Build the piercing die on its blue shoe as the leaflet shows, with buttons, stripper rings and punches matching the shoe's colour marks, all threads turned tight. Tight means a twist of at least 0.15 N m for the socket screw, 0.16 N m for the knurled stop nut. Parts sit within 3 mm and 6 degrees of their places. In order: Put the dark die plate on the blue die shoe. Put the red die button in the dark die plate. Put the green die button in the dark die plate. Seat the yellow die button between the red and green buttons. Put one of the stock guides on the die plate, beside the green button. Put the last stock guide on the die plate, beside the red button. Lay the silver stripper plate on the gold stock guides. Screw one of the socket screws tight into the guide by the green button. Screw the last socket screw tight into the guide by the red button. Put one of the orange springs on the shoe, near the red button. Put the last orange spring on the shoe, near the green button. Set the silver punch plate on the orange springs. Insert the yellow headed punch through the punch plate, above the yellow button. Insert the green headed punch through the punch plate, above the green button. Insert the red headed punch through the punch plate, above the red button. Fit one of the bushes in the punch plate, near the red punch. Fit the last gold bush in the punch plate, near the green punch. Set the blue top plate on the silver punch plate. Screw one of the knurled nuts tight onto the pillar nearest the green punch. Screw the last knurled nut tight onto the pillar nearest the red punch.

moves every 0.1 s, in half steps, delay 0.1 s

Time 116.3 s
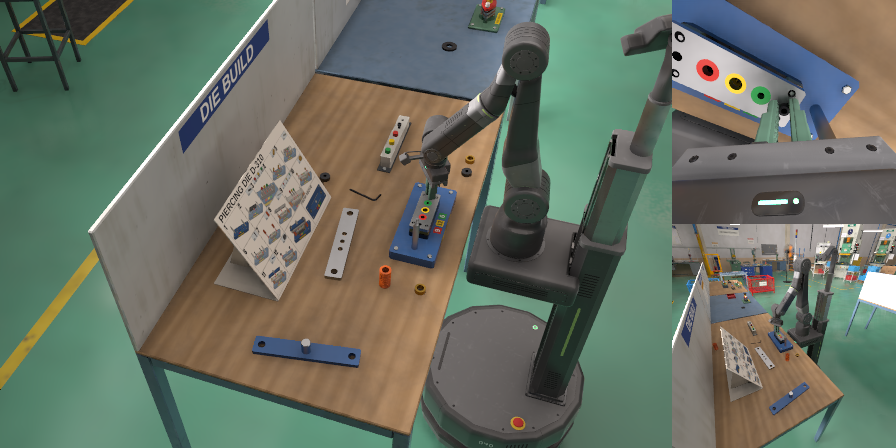C545 R562852625500600500486500599012e602714597

hold
R501498498500504500500
R501500498500492500500
R500500500500454500500
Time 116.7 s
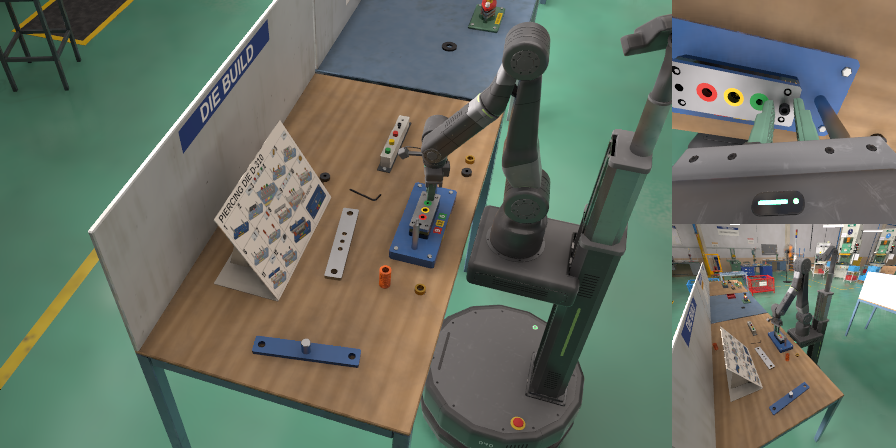C545 R562851625500600501503500600022e602714597

R500500500500412500500
R500500500500392500500
R501500498500390500500
R500500500500390500500
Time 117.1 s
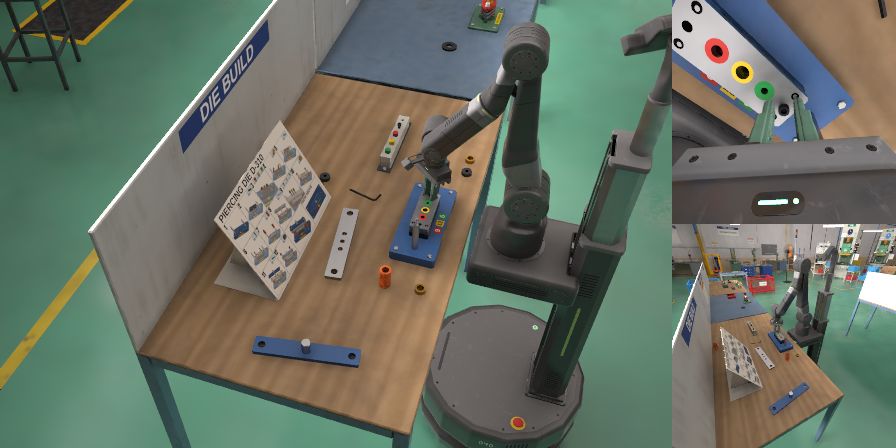C545 R562851625499600500435499576022e602714597

R500498500500390500500
R500498500500390500500
R503500499502390501500
R502500501503388499500
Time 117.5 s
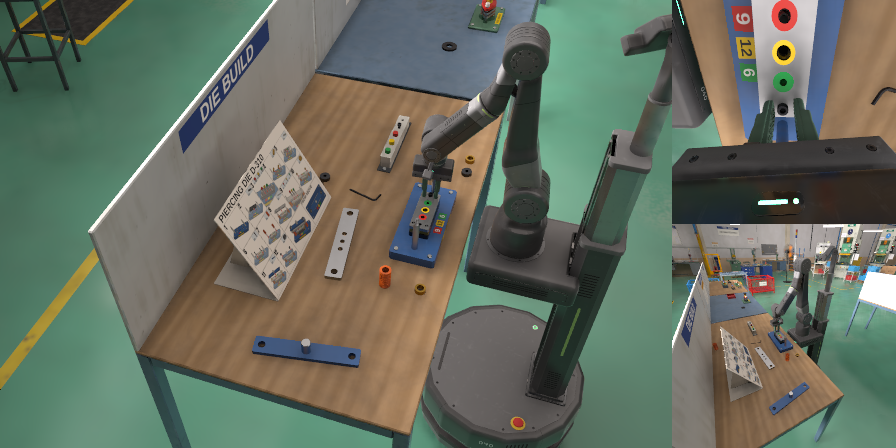C545 R562851625499600500400499503022e602714597

R500500500501388498500
R500500500500390500500
R500500500500390500500
R501498498501390498500
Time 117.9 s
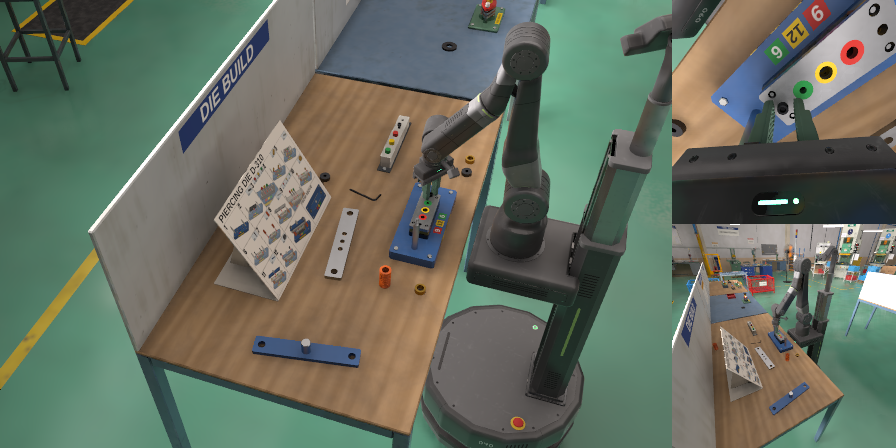C545 R562851625499600500424499435022e602714597

R500500500501390498500
R500500500500390500500
R500500500500388500500
R500498500502388501500
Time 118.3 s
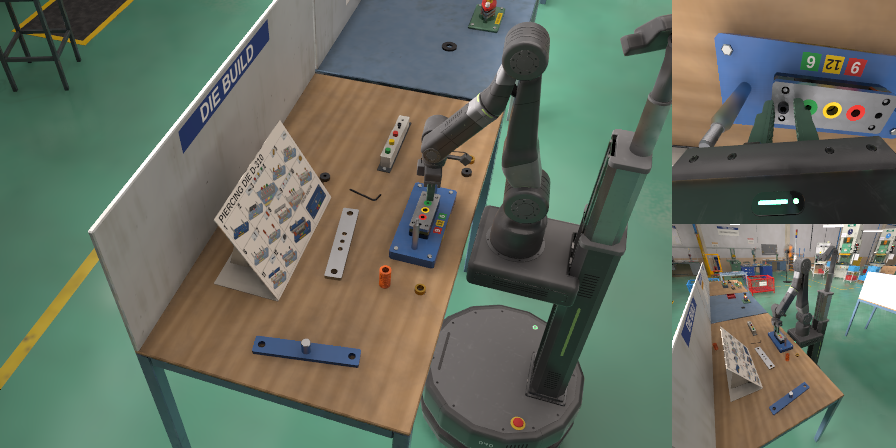C545 R562851625499600500497500400022e602714597

R500500500502390501500
R503500499501390498500
R501500498501390498500
R500500500500390500500
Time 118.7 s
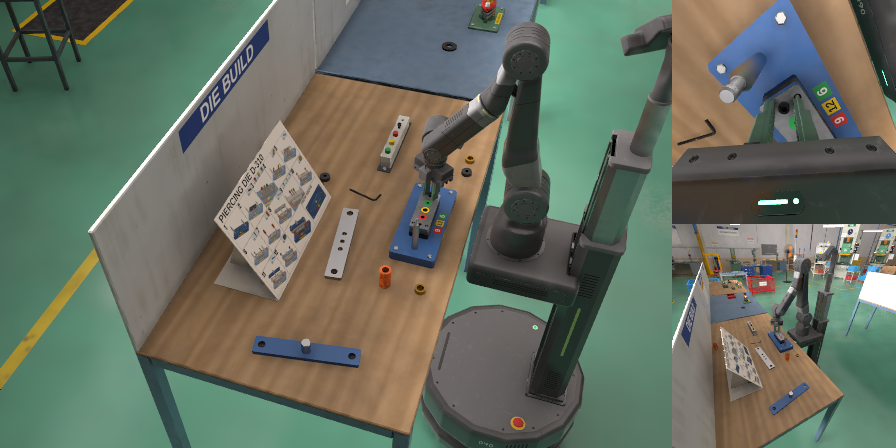C545 R562851625500600500573501431022e602714597

R500500500500390500500
R500498500500390500500
R500498500500388500500
R500500500502388501500
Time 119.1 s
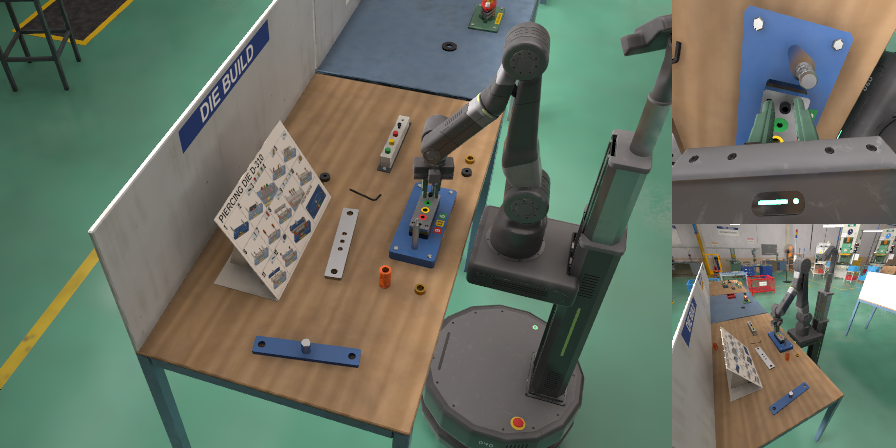C545 R562851625500600500600500508022e602714597

R500500500502390501500
R503500499500390500500
R502500501501398498500
R500500500500436500500
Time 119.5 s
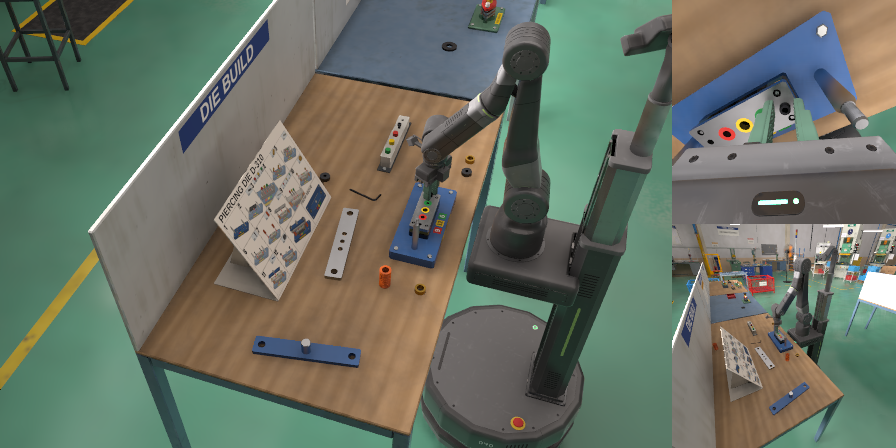C545 R562851625500600500554500584022e602714597

R500500500500476500500
R500498500
R501498498500502500478
hold
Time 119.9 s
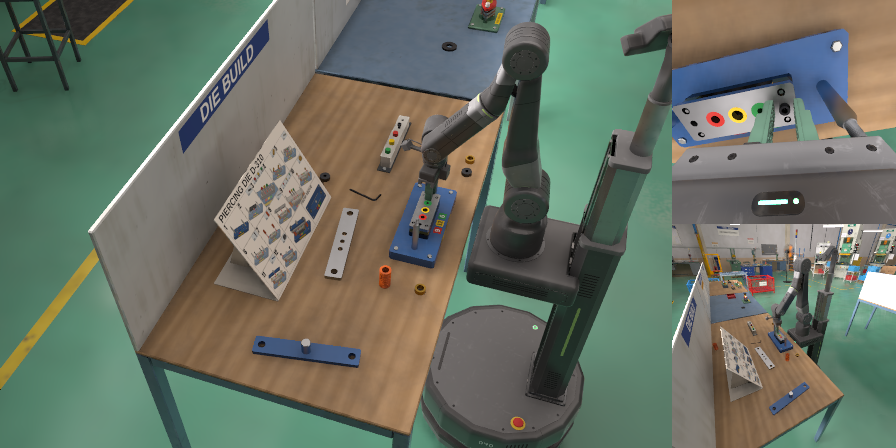C545 R562851625500600500545500589022e602714597

R500500500
hold
hold
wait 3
R498500499500546500500
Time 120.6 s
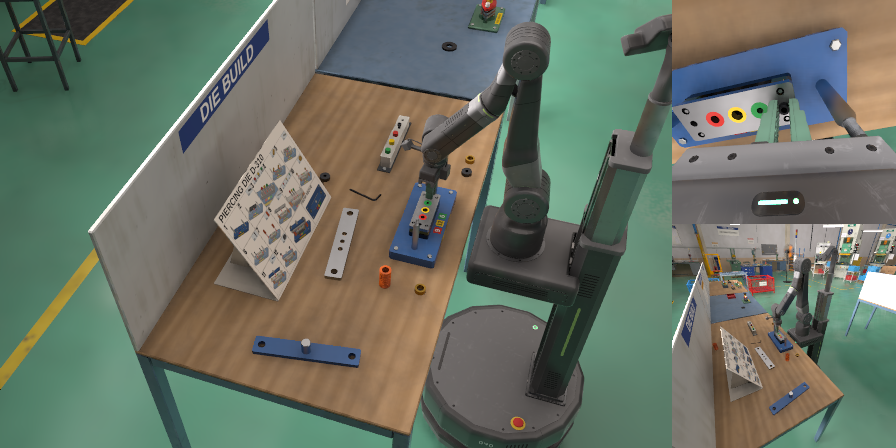C545 R562851625500600500546500589012e602714597

R498500499499592502500
R498500499499610502500
R498500499500612500500
R498500499500612500500
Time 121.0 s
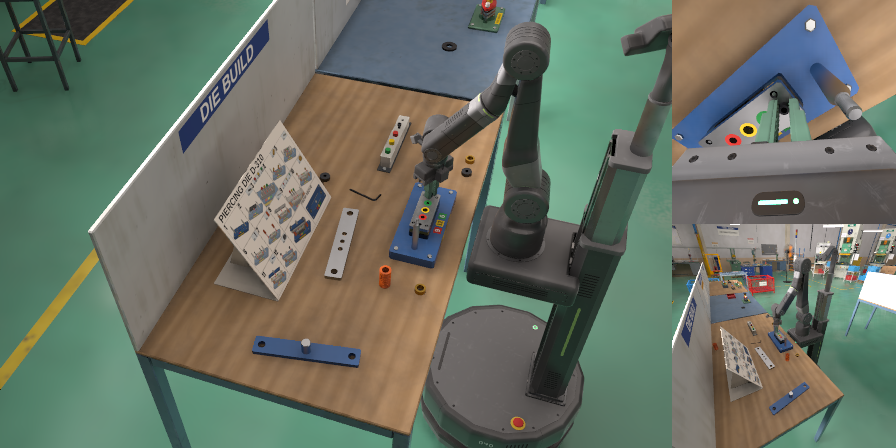C545 R562851625500600500590500543012e602714597

R498500499499612502500
R498500499499612502500
R498500499499612502500
R498500499499612502500
